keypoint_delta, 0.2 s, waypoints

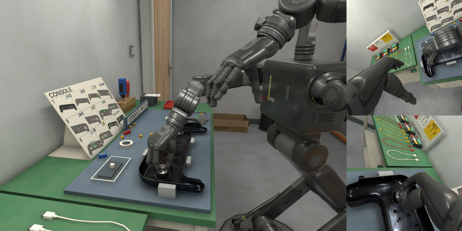R -32 367 572, 0 100 0, -82 0 -57, 18, tips 15 29 124, 24 60 125, 6 63 125, -10 43 56, -22 42 51. L 145 115 461, 0 100 0, 99 0 13, 96, tips 15 12 123, 21 -106 124, 4 -106 125, -13 -107 122, -28 -104 102. Base. Camera 428, 0 32 95, 100 -1 0

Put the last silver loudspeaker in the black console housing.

R501506501487499491511499507t501516496i499494498m499489495r500500500l500500500 L500500501 B500500500
